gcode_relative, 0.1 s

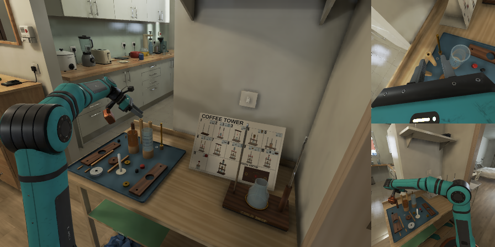R 785 -94 229, 15 -70 -69, -98 -20 -1, 37. Base. Camera -217 -338 676, 90 -1 -44, 1 -100 4

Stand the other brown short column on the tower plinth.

G91 G1 X13.4 Y15.0 Z-12.1 A-0.7 B0.0 C-0.2 S37.3
